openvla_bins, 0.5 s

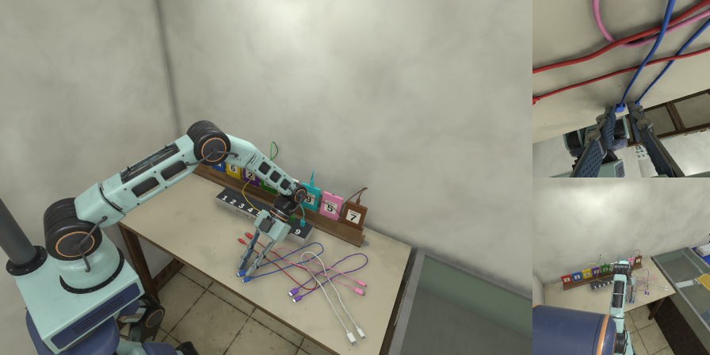R -61 284 992, -53 85 -2, 73 45 -51, 25. Base. Camera 865, 3 -78 -62

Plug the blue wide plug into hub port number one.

128 121 123 130 115 113 60 128 128 128
